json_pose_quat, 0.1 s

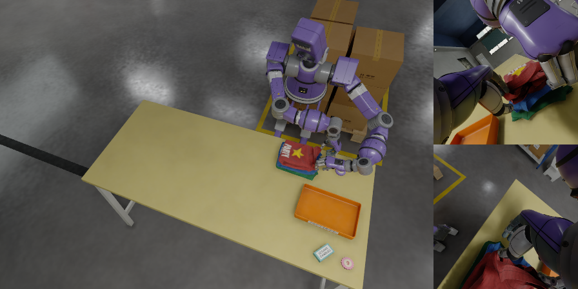R 365 220 97, 0 -44 -90, 0 90 -44, 27, tips 15 26 125, 21 68 125, 4 68 125, -12 69 122. L 491 221 97, 0 -44 -90, 0 90 -44, 28, tips 14 -26 124, 21 -68 125, 4 -68 125, -13 -69 122. Base. Camera 1439 72 1432, -53 -27 -80, -39 92 -5
{"right": {"position": [0.365, 0.220, 0.097], "rotation": [0.002, 0.000, 0.974, -0.226], "gripper": 0.027, "thumb": [0.015, 0.026, 0.125], "index": [0.021, 0.068, 0.125], "middle": [0.004, 0.068, 0.125], "ring": [-0.012, 0.069, 0.122]}, "left": {"position": [0.491, 0.221, 0.097], "rotation": [0.001, -0.001, 0.974, -0.226], "gripper": 0.028, "thumb": [0.014, -0.026, 0.124], "index": [0.021, -0.068, 0.125], "middle": [0.004, -0.068, 0.125], "ring": [-0.013, -0.069, 0.122]}, "base": [0.000, 0.000, 0.000]}

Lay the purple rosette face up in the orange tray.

{"right": {"position": [0.365, 0.226, 0.096], "rotation": [0.000, 0.000, 0.977, -0.213], "gripper": 0.028, "ring": [-0.012, 0.068, 0.121]}, "left": {"position": [0.491, 0.227, 0.097], "rotation": [0.000, -0.001, 0.977, -0.213], "thumb": [0.015, -0.025, 0.124], "index": [0.021, -0.069, 0.125]}}
